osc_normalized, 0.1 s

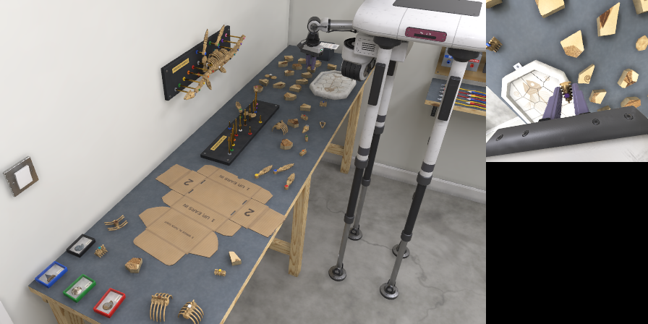R 537 -277 122, 0 0 -100, 97 -24 0, 20. Base. Camera -130 1753 1062, 38 -71 -60, -89 -46 -1

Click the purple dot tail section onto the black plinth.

[0.064, 0.154, 0.019, -0.005, -0.005, 0.073, 1.00, 0.000, 0.000, 0.000]
